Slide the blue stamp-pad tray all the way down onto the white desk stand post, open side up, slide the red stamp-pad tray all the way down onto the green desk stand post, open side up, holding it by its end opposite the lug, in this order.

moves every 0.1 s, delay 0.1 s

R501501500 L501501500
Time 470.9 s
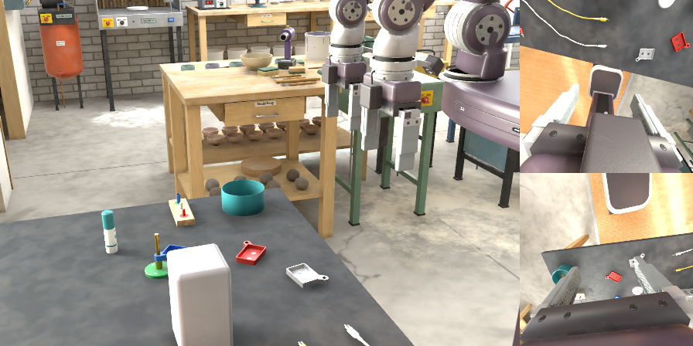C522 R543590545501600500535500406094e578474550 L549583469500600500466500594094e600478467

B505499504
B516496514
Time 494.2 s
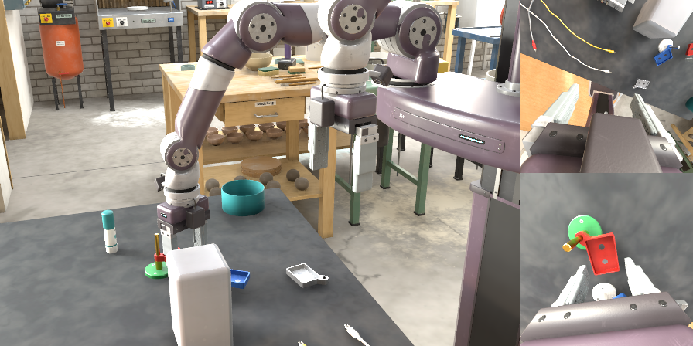C522 R462650505501600499567500574064e497535518 L528583448501600500450500586094e579479456

R510465503
R515464505
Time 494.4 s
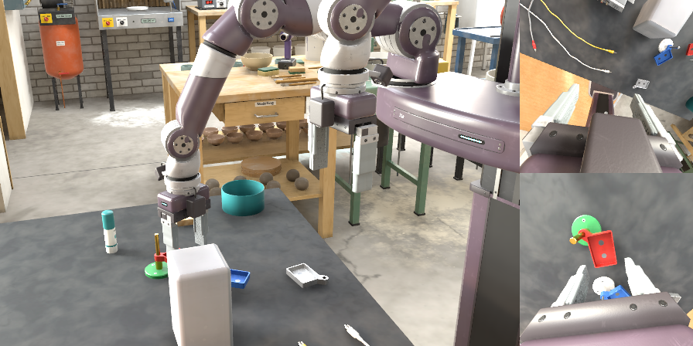C522 R462643506501600499567500574064e498528519 L528583448501600500450500586094e579479456

R516468505
R515473505
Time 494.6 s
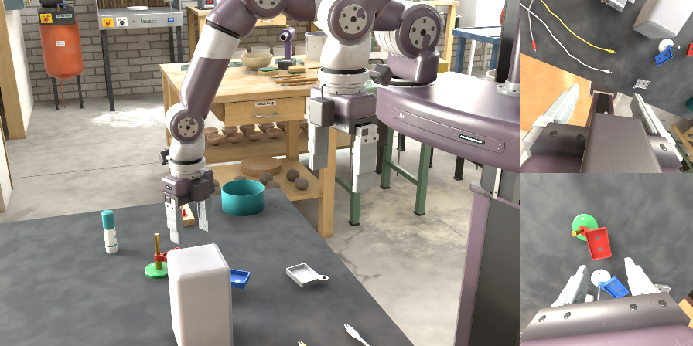C522 R465635507500600499567500574064e500519519 L528583448501600500450500586094e579479456

R513479504
R510484503
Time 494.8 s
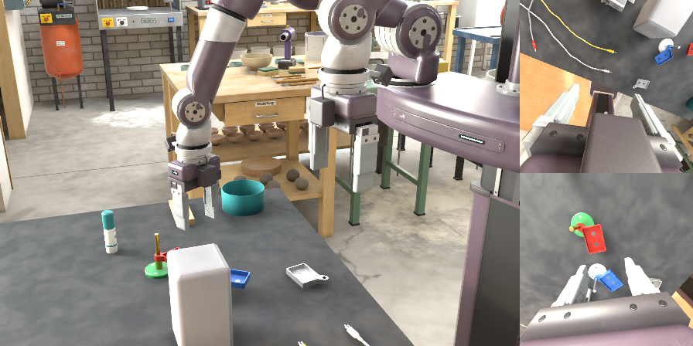C522 R469629508500600499567500574064e503512520 L528583448501600500450500586094e578479456

R506492502
hold
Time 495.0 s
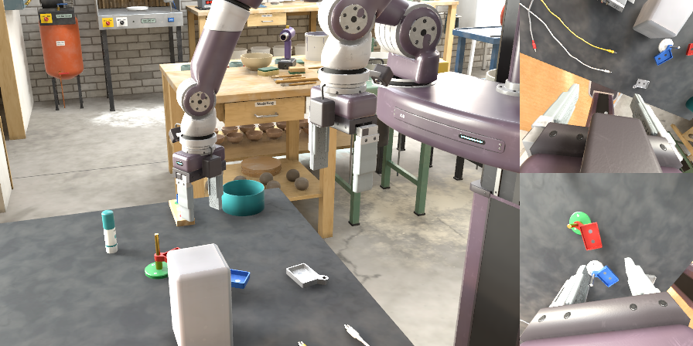C522 R471625508501600499567500574064e504508521 L528583448501600500450500586094e578479456

R501500500
hold
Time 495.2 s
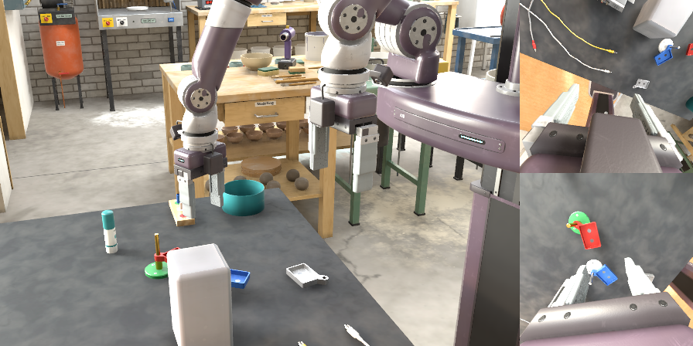C522 R471624509501600499567500574064e504508521 L528583448501600500450500586094e578479456

hold
hold
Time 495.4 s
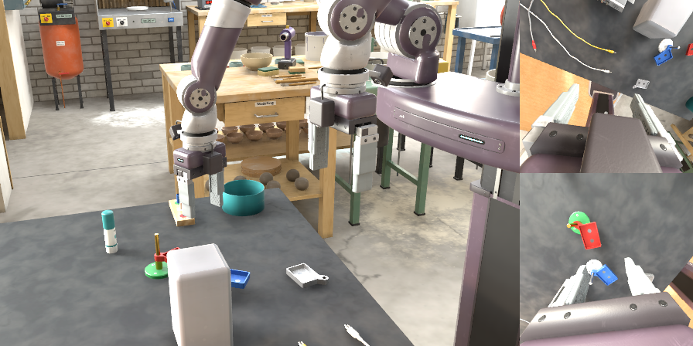C522 R471624509501600499567500574064e504508521 L528583448501600500450500586094e579479456

hold
hold
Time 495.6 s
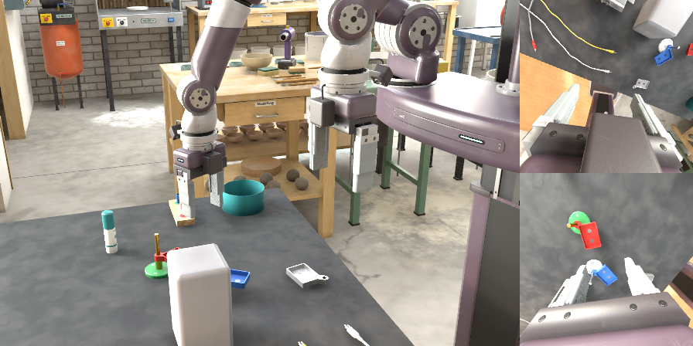C522 R471624509501600499567500574064e504508521 L528583448501600500450500586094e579479456

hold
hold
